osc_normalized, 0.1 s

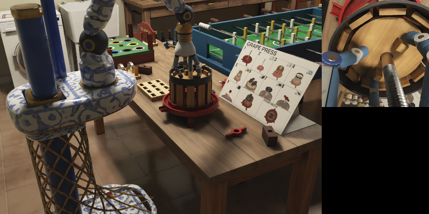R 401 -127 189, 2 1 -100, 100 -6 2, 79, tips 0 -21 147, 54 27 149, -54 27 148. Base. Camera -315 -1265 707, 41 79 -45, 88 -48 -4

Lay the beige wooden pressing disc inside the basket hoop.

[0.000, 0.000, -0.002, 0.000, 0.000, 0.000, -0.36, 0.000, 0.000, 0.000, 0.005, 0.005, 0.007, -0.004, 0.005, 0.007, 0.000, 0.000, 0.000]
